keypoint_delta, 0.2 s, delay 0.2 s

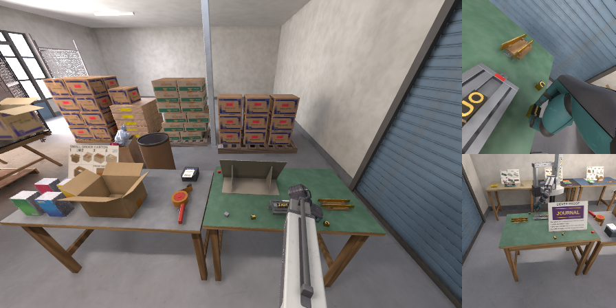R 435 738 552, 0 100 0, 99 0 -12, 5, tips 15 28 122, 16 62 122, 7 34 81, -9 30 74, -17 30 64. Base. Camera 786, 0 51 86, 100 0 0

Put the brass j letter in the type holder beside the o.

R502470531499500488486501509t501517495i502485496m500498494r500498494l501500496 B500500500
